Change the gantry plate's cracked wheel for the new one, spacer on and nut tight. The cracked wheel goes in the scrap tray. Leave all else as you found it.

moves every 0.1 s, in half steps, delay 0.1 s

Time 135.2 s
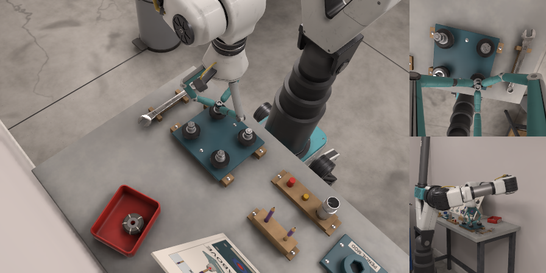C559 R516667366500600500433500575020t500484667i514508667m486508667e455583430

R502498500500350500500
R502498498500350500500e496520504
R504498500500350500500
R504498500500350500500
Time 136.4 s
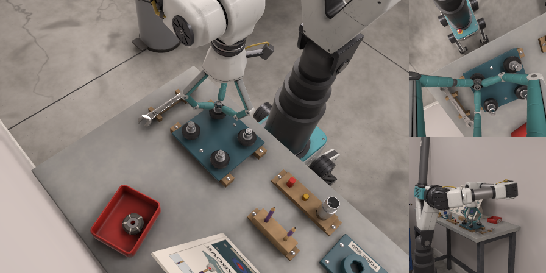C559 R516667366500600500493500400020t500484667i514508667m486508667e454590429

hold
R504498500t500503500i498498500m503499500
Rt500505500i496497500m504498500
Rt500505500m504498500
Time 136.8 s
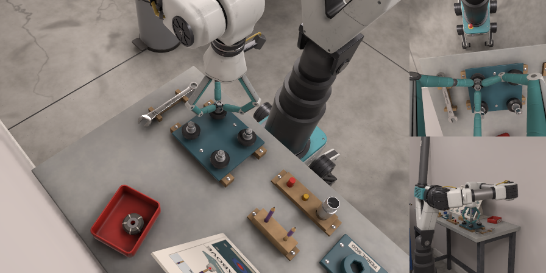C559 R516667366500600500510500401017t500485667i513507667m487507667e454591429

Rt500505500i496498500m504498500
Rt500499500i499500500m504498500
Rt500502498i497499498m502499498
Rt500504496i495497496m505497496
Rt500504498i496498497m503498497
Ri497498498
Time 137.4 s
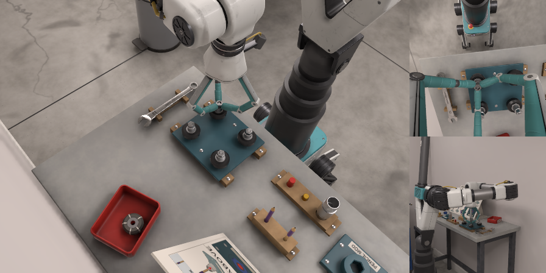C559 R516667367500600500510500401009t500489667i510505667m490506667e454591429

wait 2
R502498500500546502500t500504498i495497497m505497497e500494504
R502498500500592502500
R502498498500630500500e499484508
R502498498500644500500t500505498i494497497m505496497
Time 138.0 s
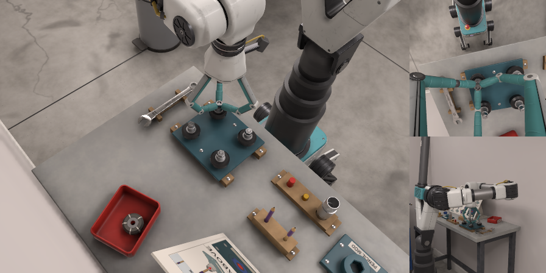C559 R516667366500600500473500404009t500489667i510505667m491506667e454590429

R502498500500648500500t500505497m506496496
R502496500500648500500i493496496
R502496498500650500500e499488508
R502496498500650500500
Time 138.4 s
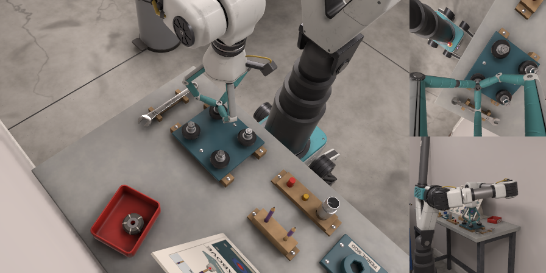C559 R516668367500600500417500444009t500489667i510505667m491506667e455588429

R502498498500650500500
R504498500500650500500e502484506
R502496500500650500500
R504496500500650500500
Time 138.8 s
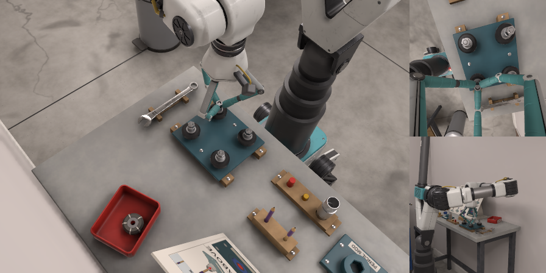C559 R516668366500600500403500523008t500489667i509505667m491505667e455585430

R504496500500650500500
R502496500500650500500e504482504
R502496500500650500500
R502496498500650500500
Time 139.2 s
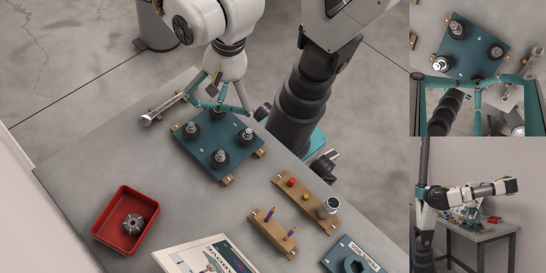C559 R516668366500600500451500587008t500489667i509505667m491505667e455582430

R504496498500650500500
R502496500500650500500e504482504
R502496500500650500500
R502496500500650500500e506476504
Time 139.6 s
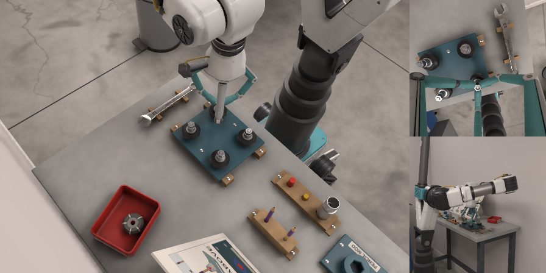C559 R516668366500600500530500595009t500489667i509505667m491506667e456579430

R502496500500650500500i493497497m506495496
R502496498502650500500
R502496498500650500500e506476502
R502496500500650500500
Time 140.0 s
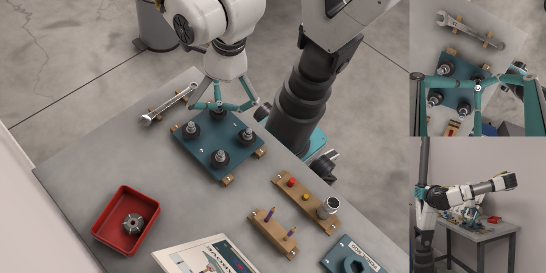C559 R516668366500600500590500543009t500489667i509505667m491505667e457576429

R502496500500650500500
R504496500500642500500t500504498i495497497m505496497e506476504
R502496500500604500500t500501499i498499499m502499499
R502496500500554500500t500499500i501500500m499500500
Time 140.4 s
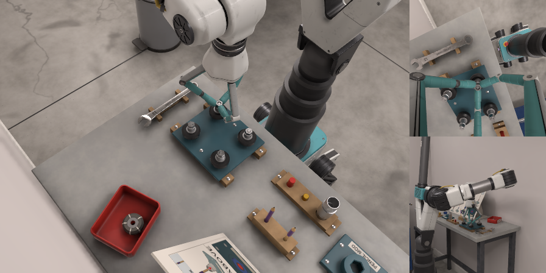C559 R516668366500600500594500465009t500489667i509505667m491505667e459571429

R502498500500480500500t500499500i501501500m499500500
R502498500500418500500t500498500i501501500m498501500
R504498500500374500500t500498500i502501500e492522505
R504498498500356500500t500497499i503501499m498502499
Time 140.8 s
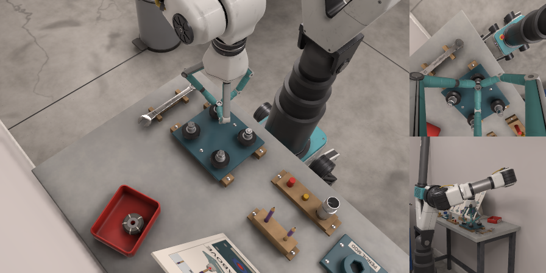C559 R516667366500600500599500483014t500487667i512507668m488507667e458573430

R502498500500352500500t500498500
R502498500500352500500i501501500m498501500
R502498500500352500500t500499501e494526504
R504498500500350502500
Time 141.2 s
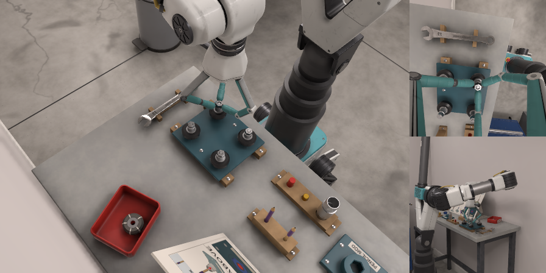C559 R516667366500600500586500552018t500485667i514508667m487508667e457577430

R504498498500350502500
R504500500500350502500
R502498500500350500500e493520508
R502498500500350500500
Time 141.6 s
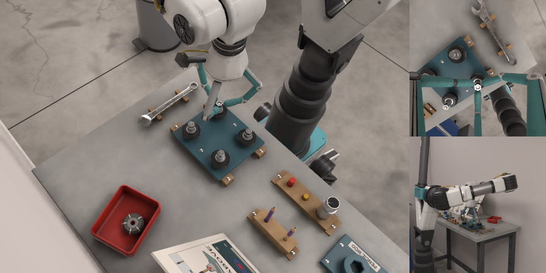C559 R516667366500600500520500598019t500484667i514508667m486508667e456581430

R502498500500350500500
R504498500500350500500
R502498498500352500500e496518504
R502498498500352502500
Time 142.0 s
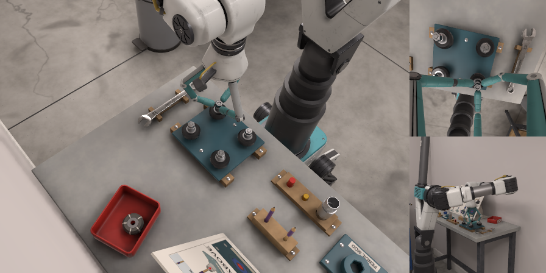C559 R516667367500600500442500581019t500484667i514508667m486508667e455584430

R502498498500350502500
R504498500500350502500
R504498500500350500500e496520506
R504498500500350500500
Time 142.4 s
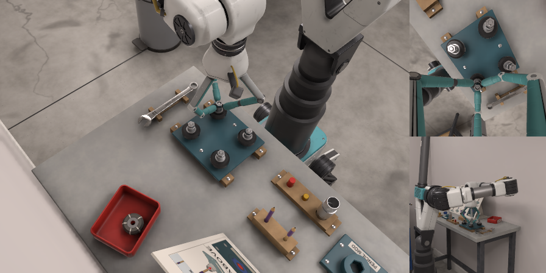C559 R516667366500600500401500513019t500484667i514508667m486508667e455586429

R502498500500350500500e498512506
R502498500500350500500
R502500500500350500500
R502498500500352500500
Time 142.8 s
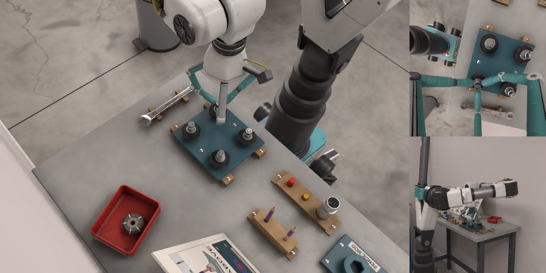C559 R516667366500600500430500429019t500484667i514508667m486508667e454588430

R502498498500352502500e498512504
R502498500500358502500
R504498500500396502500
R504498500502440500500
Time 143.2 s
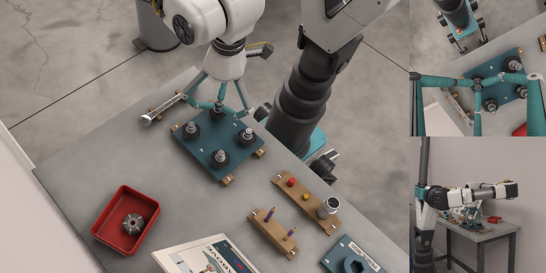C559 R516667366500600500499500400019t500484667i514508667m486508667e454590430

hold
Rt500502500i498499500m502499500
Rt500505500i496498500m504498500
Ri496498500
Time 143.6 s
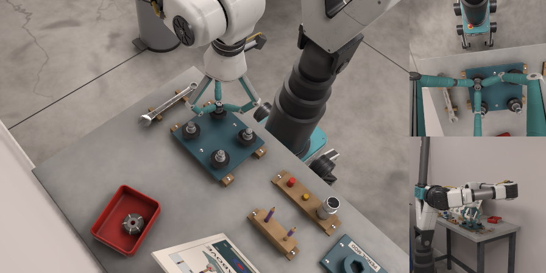C559 R516667366500600500509500400015t500487667i512507667m488507667e454591429

Rt500505500i496498500m504498500
Rt500499500i499500500m504498500
Rt500501499i498499498m501499499
Rt500504497i495497497m504498497
Rt500505497i495497497m504497497
hold
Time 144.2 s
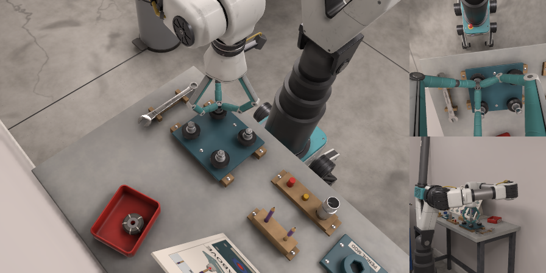C559 R516667366500600500509500400009t500489667i510506667m491506667e454591429

hold
R502498500500546500500i495497497
R502498500500590500500e497492510
R502498500500628500500
R502498500500642500500t500504498m505497497
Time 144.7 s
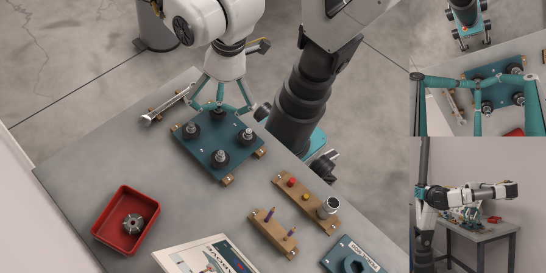C559 R516667366500600500464500407009t500489667i510505667m491506667e454590429

R502498500500648500500t500505498i494496497
R502498500500650500500t500506497i493496496m506496496e502486506
R504498498500650502500
R504498498500650502500
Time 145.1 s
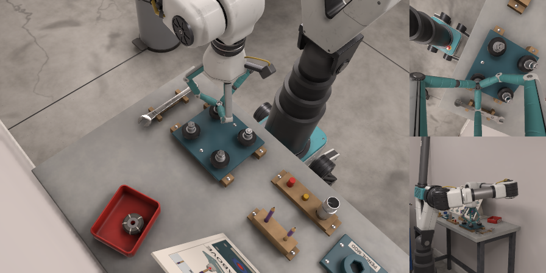C559 R516667367500600500411500453009t500489667i510505667m491506666e455587430

R502498498500650500500
R502498500500650500500e499488508
R502498500500650500500
R502498500500650500500
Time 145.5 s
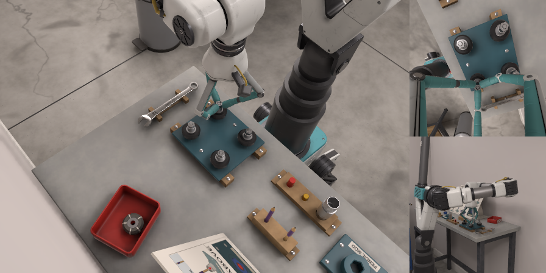C559 R516667366500600500410500543008t500489667i509505667m491505666e455585429

R502498500500650500500e501480508
R502498500500650500500
R502498498500650500500
R502498498500650500500
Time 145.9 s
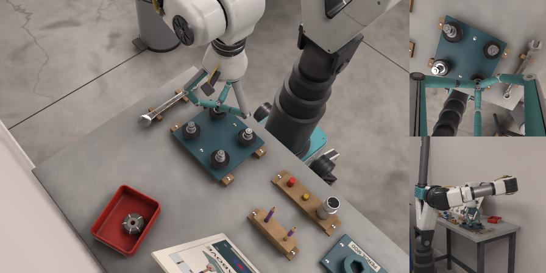C559 R516668366500600500460500592008t500489667i509505667m491505666e456582430

R502498500500648500500e502486506
R502498500500648500500
R502498500500650500500
R504498500500650500500e504480504
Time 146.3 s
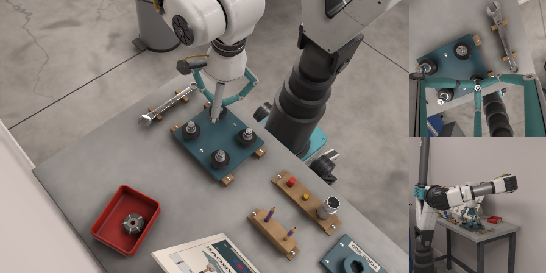C559 R516668366500600500540500592008t500490666i509505667m491506666e456580430

R502498500500650500500
R502498500500650500500
R502498500500650500500e508476501
R504498500500650500500
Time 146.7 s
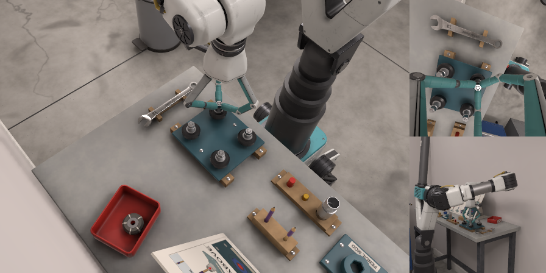C559 R516668366500600500594500533008t500490666i509505667m491506666e457576430

R502498500500650500500
R504498498500642500500t500504498i495497497m505497497
R502498500500604500500t500501499i498499499m502499499e504486504
R502498500500552500500t500499500i500501500m499500500
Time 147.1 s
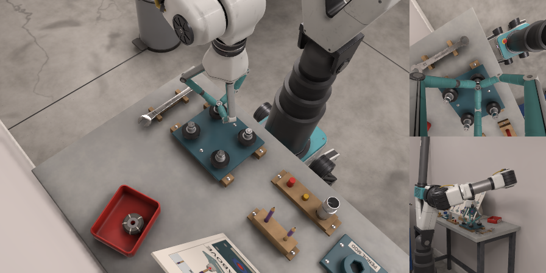C559 R516668366500600500589500454010t500489667i510505667m491506666e458573429

R502498500500478500500t500499500i501501500m499500500
R502498500500418500500t500498500i501501500m498501500
R504498498500376500500t500498500i502501500m498501500e492522505
R502498498500358500500t500497500i503501500m497502500
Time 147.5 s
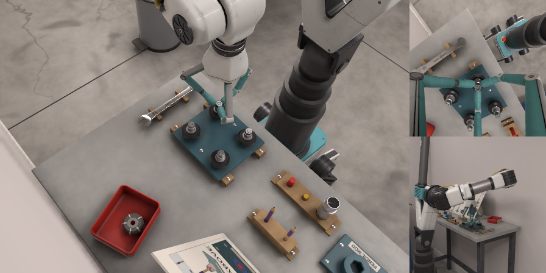C559 R516668366500600500600500494015t500486667i512507667m488507667e458574430

R504498500500352500500i502501500m498501500
R504500500500352500500
R502498500500350500500t500499500i501501500e494524504
R502500500500350502500
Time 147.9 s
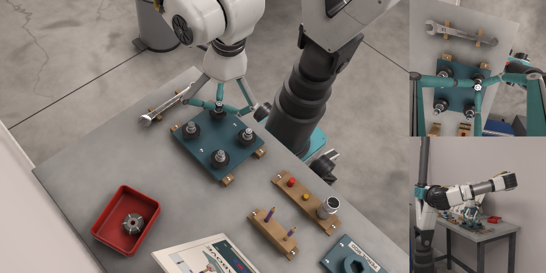C559 R516668367500600500580500560018t500485667i514508667m487508667e456578430

R502498498500350502500
R502498500500350502500t500500501m499500501e496520502
R504498500500350500500
R504498500500350500500
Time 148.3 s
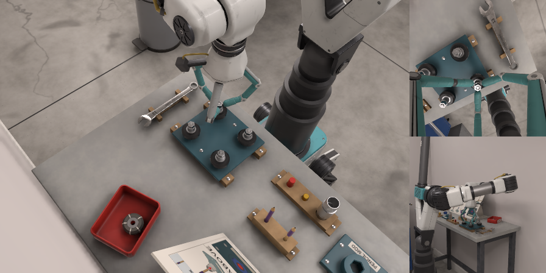C559 R516668366500600500499500600020t500484668i514508667m486508668e456581429

R502498500500352500500e496518506
R502498500500352500500
R502498498500350500500
R504498500500350500500e496518506
